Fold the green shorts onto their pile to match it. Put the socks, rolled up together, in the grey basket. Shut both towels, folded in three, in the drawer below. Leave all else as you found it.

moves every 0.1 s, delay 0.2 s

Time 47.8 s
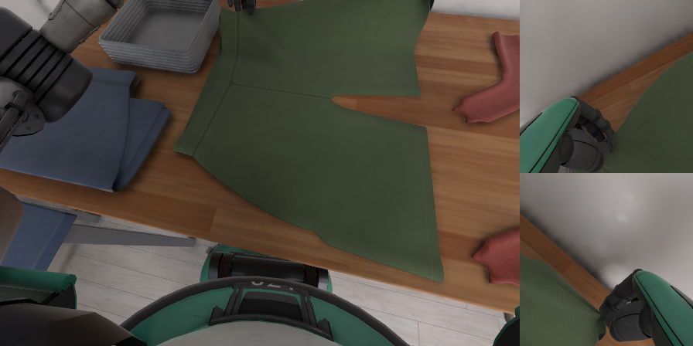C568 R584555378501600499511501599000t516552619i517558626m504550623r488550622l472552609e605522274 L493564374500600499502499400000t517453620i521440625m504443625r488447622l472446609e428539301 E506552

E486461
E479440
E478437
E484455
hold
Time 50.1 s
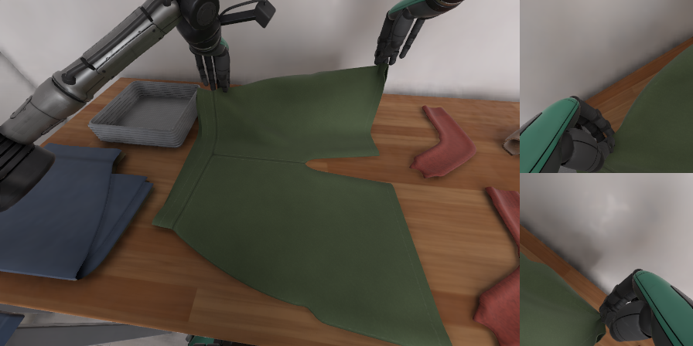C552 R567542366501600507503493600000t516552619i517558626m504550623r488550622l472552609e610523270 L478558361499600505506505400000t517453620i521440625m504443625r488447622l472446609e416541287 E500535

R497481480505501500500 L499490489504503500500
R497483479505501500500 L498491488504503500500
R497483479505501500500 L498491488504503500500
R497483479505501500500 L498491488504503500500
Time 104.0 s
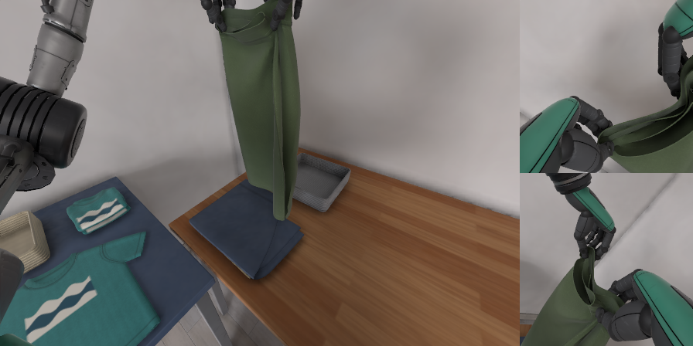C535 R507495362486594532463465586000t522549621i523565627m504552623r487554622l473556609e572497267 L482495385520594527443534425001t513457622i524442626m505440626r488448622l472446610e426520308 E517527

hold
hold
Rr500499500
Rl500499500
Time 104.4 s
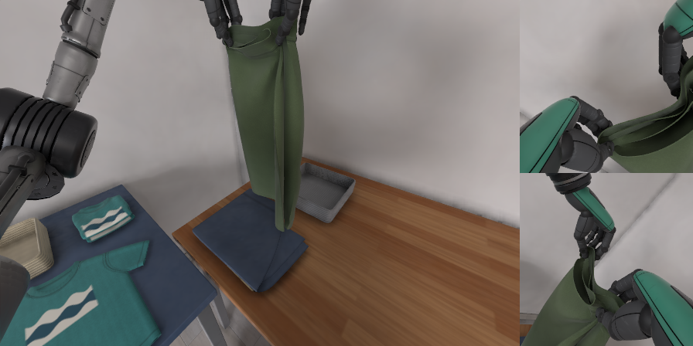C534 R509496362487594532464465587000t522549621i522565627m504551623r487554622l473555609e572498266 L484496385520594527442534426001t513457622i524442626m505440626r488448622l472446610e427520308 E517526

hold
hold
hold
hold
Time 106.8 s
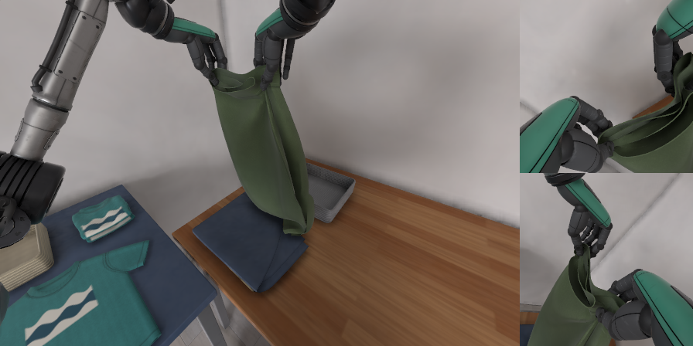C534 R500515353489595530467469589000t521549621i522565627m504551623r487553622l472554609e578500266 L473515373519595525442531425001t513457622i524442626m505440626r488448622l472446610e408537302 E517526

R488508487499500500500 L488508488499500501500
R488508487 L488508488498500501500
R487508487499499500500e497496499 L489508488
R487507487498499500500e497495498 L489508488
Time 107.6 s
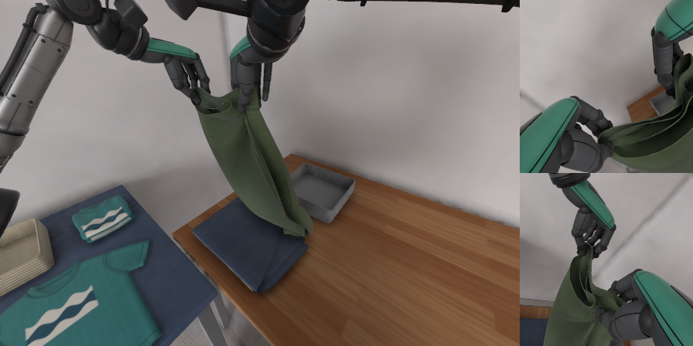C534 R490523342490596526467472590000t521549621i522565627m504551623r487553622l472554609e577498265 L464523363517596523442528424001t513457622i524442626m505440626r488448622l472446610e396541293 E517526

hold
L499500499
R500499499
hold
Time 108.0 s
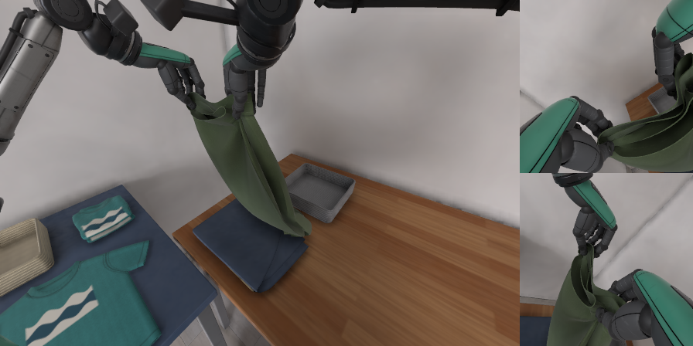C534 R488525339491596526466473590000t521549621i522565627m504551623r487553622l472554609e576498265 L461525361517596522442528424001t513457622i524442626m505440626r488448622l472446610e393542290 E517526

hold
hold
R500498499
hold
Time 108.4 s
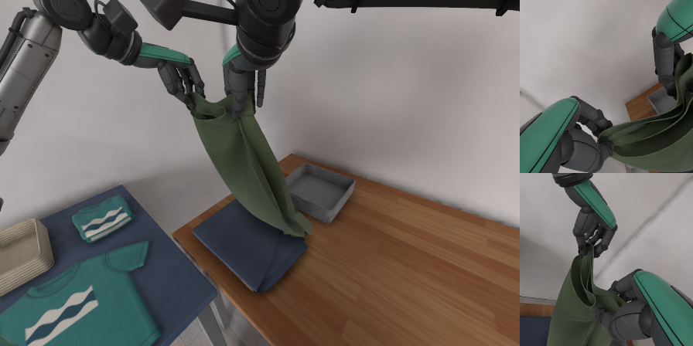C534 R487524339491596526466473590000t521549621i522565627m504551623r487553622l472554609e576498265 L461525361517596522442528424001t513457622i524442626m505440626r488448622l472446610e393542290 E517526

hold
hold
E500502
E500517
E500539
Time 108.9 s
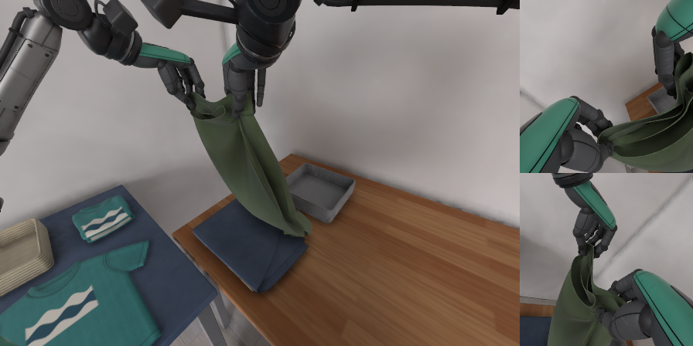C534 R487524339491596526466473590000t521549621i522565627m504551623r487553622l472554609e576498265 L461525361517596522442528424001t513457622i524442626m505440626r488448622l472446610e393542290 E517526

E500556
E500554
E500536
hold
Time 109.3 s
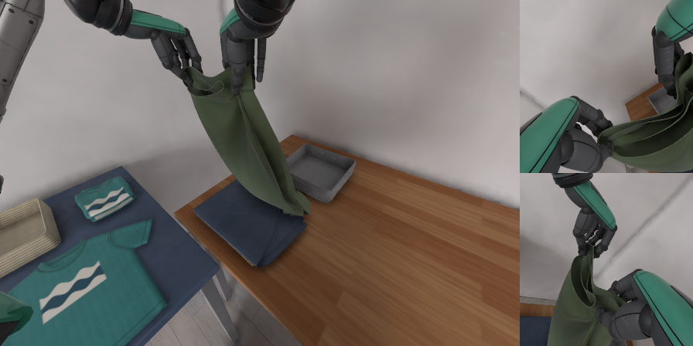C541 R488522341491596526466473590000t521549621i522565627m504551623r487553622l472554609e576495266 L462522362517596522442528424001t513457622i524442626m505440626r488448622l472446610e393539291 E517533

hold
hold
hold
hold
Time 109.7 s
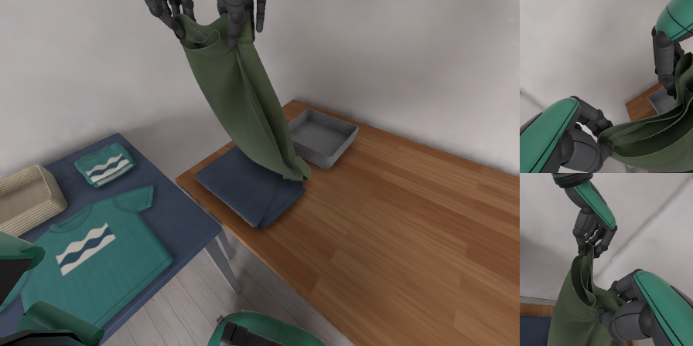C548 R488519342491596526466473590000t521549621i522565627m504551623r487553622l472554609e576493268 L462519364517596522442528424001t513457622i524442626m505440626r488448622l472446610e393536293 E517540

hold
R499499497 L498500498
R497500495 L497500495
R494501493 L495501493
R492502491499500500500 L493501491
R491503489 L491502489499500500500
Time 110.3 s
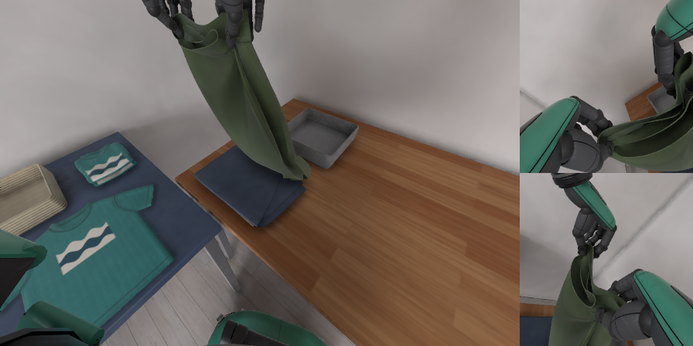C548 R486519341491596526466473590000t521549621i522565627m504551623r487553622l472554609e576492268 L460520362517596522442528424001t513457622i524442626m505440626r488448622l472446610e392536291 E517540

R490503488 L490503488e487494484
R490504487 L490504488499501501500
R490504487499500500500 L490504488
R490505488 L491505488
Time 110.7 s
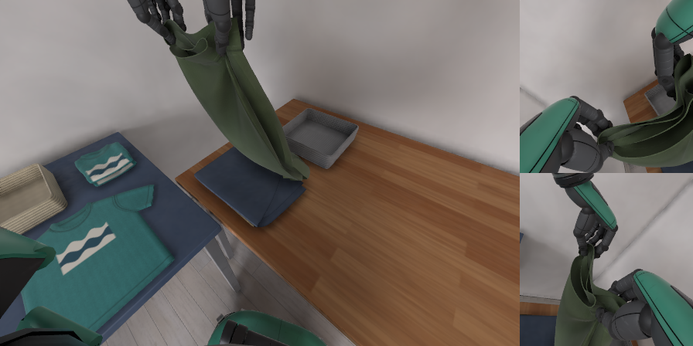C548 R482521336491596525466473590000t521549621i522565627m504551623r487553622l472554609e574491268 L457522358516596521441527424001t513457622i524442626m505440626r487448622l472446610e387535285 E517540

R490505488 L490505489
R490506488499500499500 L490505489499500501500
R490506488 L490505488
R490506488 L491506488499500500500
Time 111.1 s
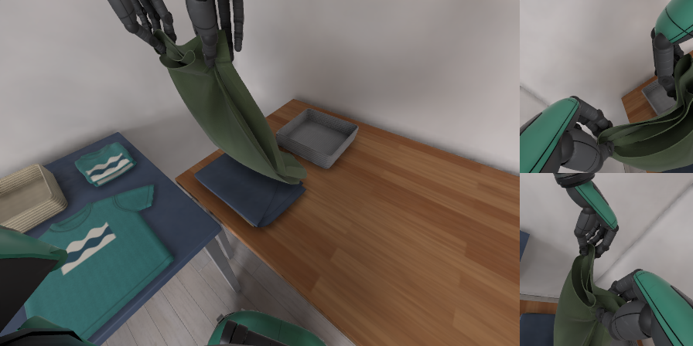C548 R479524331491597524466474591000t521549621i522565627m504551623r487553622l472554609e573491268 L453524354516597520441526424001t513457622i524442626m505440626r487448622l472446610e382532278 E517540

R490506488499500500500 L491507489499500500500
R491507488 L491507489499500501500
R491507489499500499500 L491507490
R492506491499500499500 L491507491499499500500
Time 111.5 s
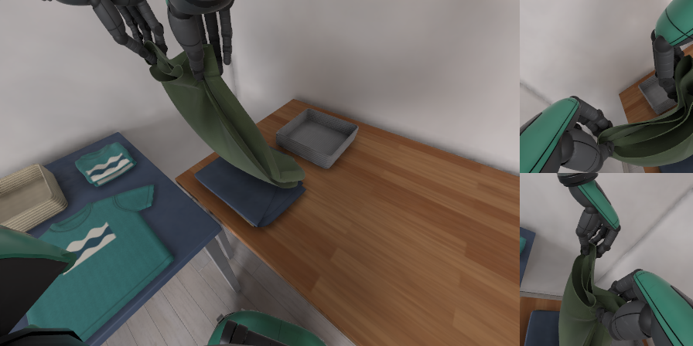C548 R474527327491597523466476591000t521549621i522565627m504551623r487553622l472554609e570490268 L449527349515597519440524423001t513457622i524442626m505440626r487448622l472446610e378526267 E517540

R493506492499500500500 L492506492
R495504493499500500500 L494504494499500500500
R496503495 L497503496
L499501498
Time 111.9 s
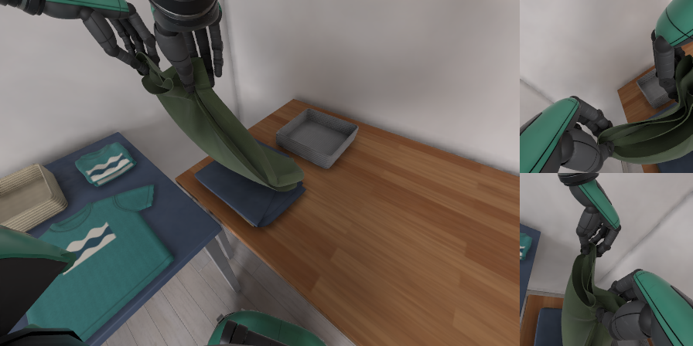C548 R471530323492597521466477591000t521549621i522565627m504551623r487553622l472554609e567489269 L446530345514597518441523423001t513457622i524442626m505440626r487448622l472446610e375519256 E517540

L499500499500500501500
L500499499
hold
hold
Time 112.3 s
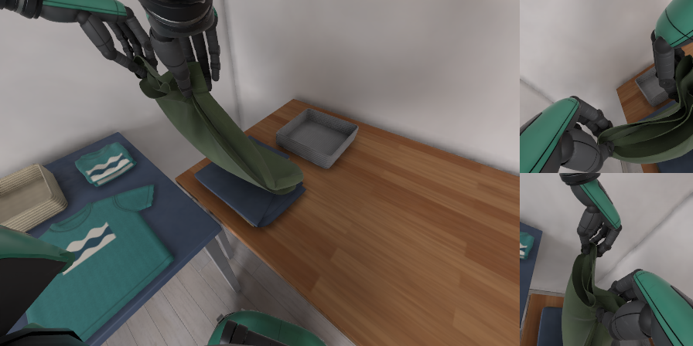C548 R470531322492597521466477591000t521549621i522565627m504551623r487553622l472554609e567489269 L445531344514598518440522423001t513457622i524442626m505440626r487448622l472446610e375519255 E517540

R500499499
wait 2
R499500498499500500500 L499500498
R497501495 L497501496499500500500
R495502493499500499500 L495502493
R493503491498500499500 L493503491499500501500
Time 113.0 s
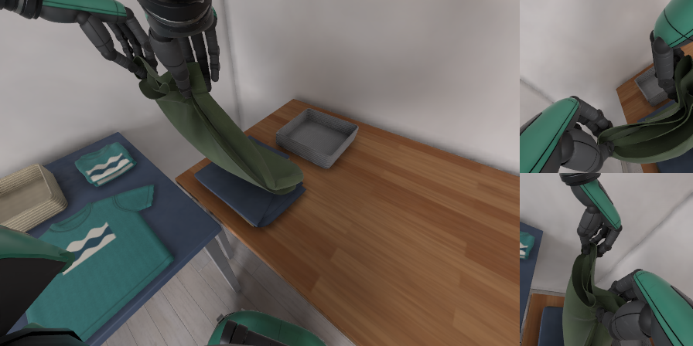C548 R470531321492598520466478592000t521549621i522565627m504551623r487553622l472554609e566489269 L445531343514598517440522423001t513457622i524442626m505440626r487448622l472446610e375518254 E517540

R492504489497500499500 L491504489498500502500
R491504488 L491504488498500502500
R490504487498500499500 L491505488498500502500
R490504487497500499500 L491505488498500502500
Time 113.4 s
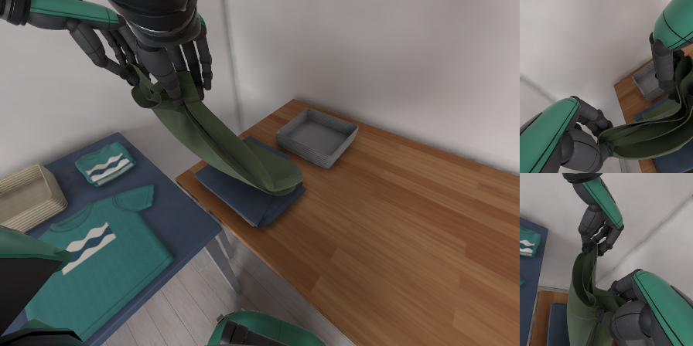C548 R467533318493598517466481592000t521549621i522565627m504551623r487553622l472554609e564489269 L442533340512598515440519422001t513457622i524442626m505440626r487448622l472446610e375517250 E517540

R491504489 L492504488498500501500
R493503490498500499500 L493503490498500501500
R495502492 L494503493498500501500
R496501495498500500500 L496502495
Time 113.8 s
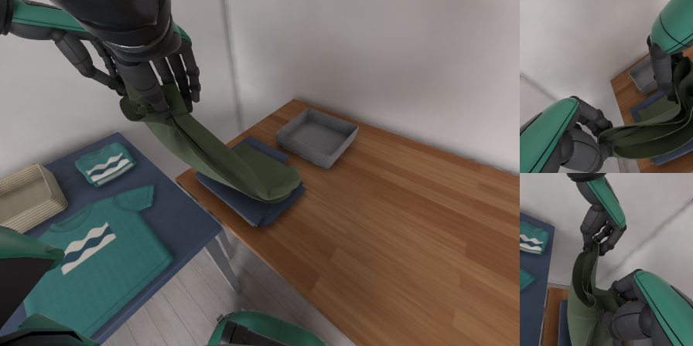C548 R463535312495599514466485593000t521549621i522565627m504551623r487553622l472554609e560488269 L438535334510599512440516422001t513457622i524442626m505440626r487448622l472446610e375515242 E517540

R498501497
hold
hold
hold
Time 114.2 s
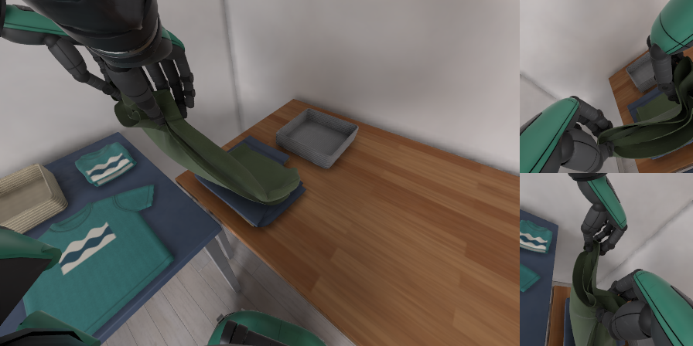C548 R462536311495599513466487593000t521549621i522565627m504551623r487553622l472554609e558489270 L437536333509599511440515422001t513457622i524442626m505440626r487448622l472446610e375514240 E517540

L500499499
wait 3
R501503501 L500503501500500501500
R501507501 L501507501
R502512502 L502512502499500501500
R503516504499499499500 L503516504
